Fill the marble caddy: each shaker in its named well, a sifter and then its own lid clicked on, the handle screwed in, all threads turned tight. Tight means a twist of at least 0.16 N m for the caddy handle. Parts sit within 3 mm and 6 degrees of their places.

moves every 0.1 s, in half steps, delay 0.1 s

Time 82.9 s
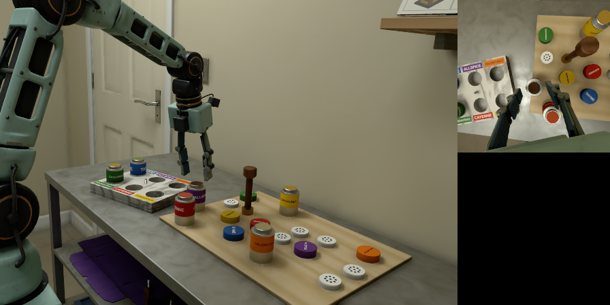C514 R484584512510598518587500450061e428485433

R501556502
R500534500
R499514498
R500506500
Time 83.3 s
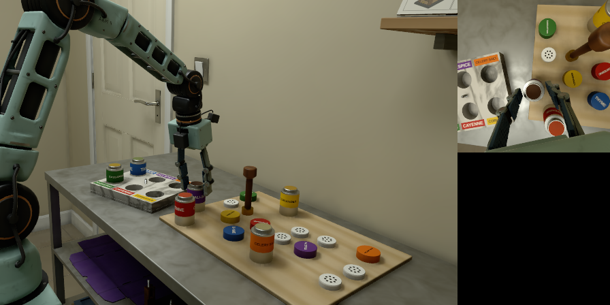C514 R484593512510598518587500450061e429486435

hold
R500500500497500499473
hold
R500500500500500500500
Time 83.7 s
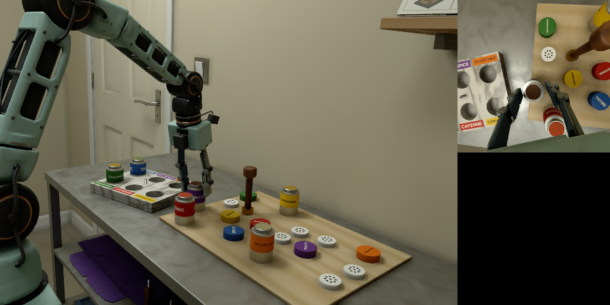C514 R484593512511598517587499450050e429486436

hold
hold
hold
hold
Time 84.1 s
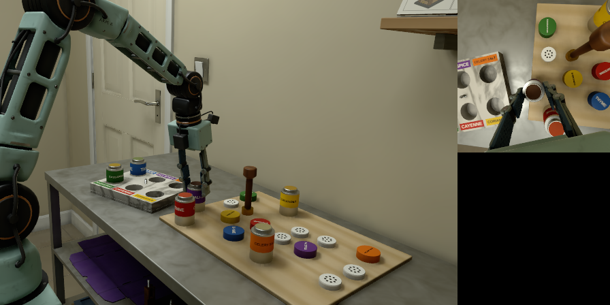C514 R484593512511598518587500450048e429486436

hold
R498480504
R492460510500498500500
R478456525500492500500
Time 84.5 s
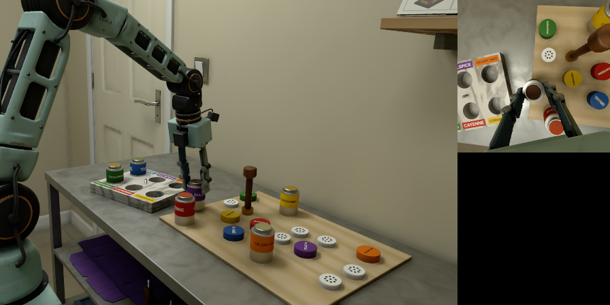C514 R483589513510598518587500450048e428485435

R464460544500488500500
R449468562500482500500
R439474573500478500500
R437480577500476500500
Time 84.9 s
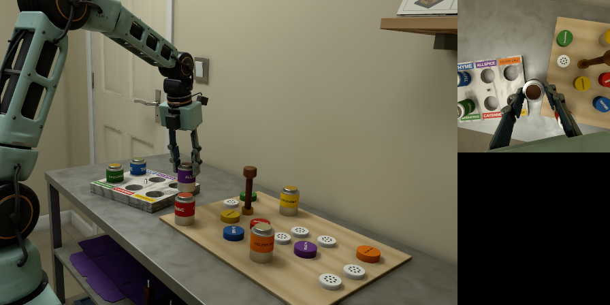C514 R473581525508598519593500462048e427486438

R435482581503474501500
R433486582503472501500
R434492579501474502500
R440502575500480500500
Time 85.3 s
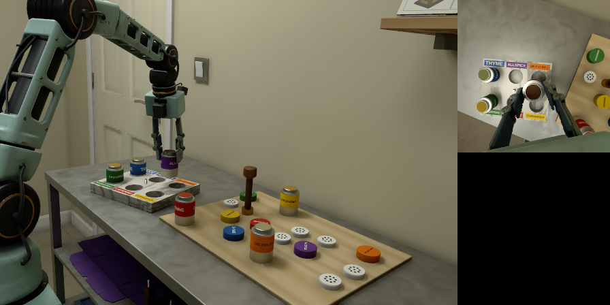C514 R458578543504598520598500481048e427491447

R446512569502482499500
R464524544503488501500
R480530522
R494522506
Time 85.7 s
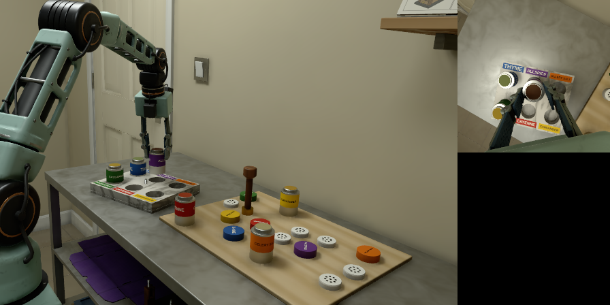C514 R450583553502598521599500490048e427495455

hold
hold
hold
R504510500
R506520499
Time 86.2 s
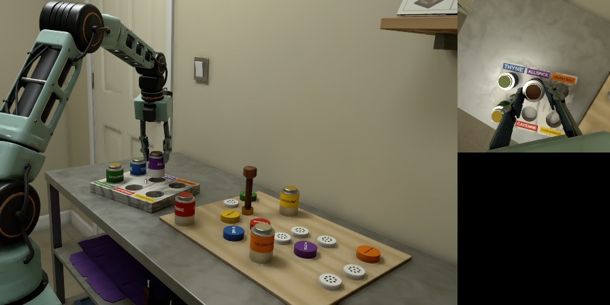C514 R450584553502598521599500490048e428495456

R504530500
R500536500
R500532500
R500524500
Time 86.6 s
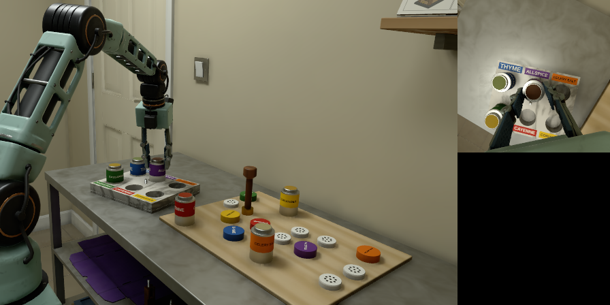C514 R451591553502598521599500490048e428497457

R500512500
hold
hold
R500502500
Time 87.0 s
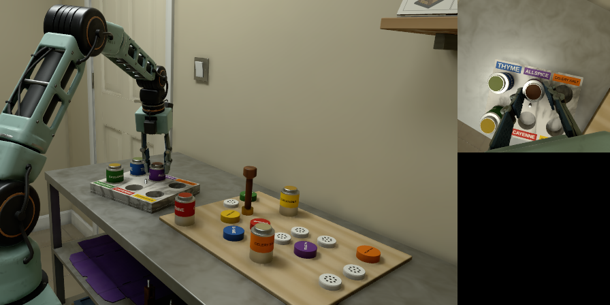C514 R451593553502598521599500490048e428497457

R500500500500498500513
hold
hold
hold
R500496500
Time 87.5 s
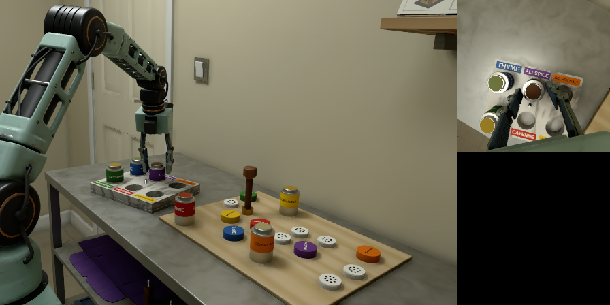C514 R451593553502598521600500491061e429497457

R500474500
R502450499
R504444491500502500500
R510452478500506500500
